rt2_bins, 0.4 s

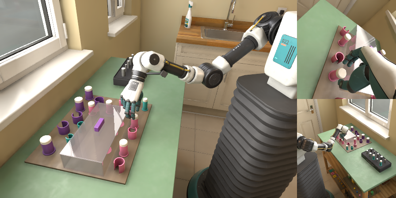R 634 -112 90, 0 0 -100, 62 78 0, 42, tips 15 18 124, 24 75 126, 6 75 125, -10 41 66, -21 39 60. Base. Camera 785 559 616, -25 -80 -55, -96 27 5

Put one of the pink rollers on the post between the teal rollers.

0 128 128 113 128 130 128 185 128 130 128 128 123 128 128 124 128 128 128 128 128 128 128 128 128 128
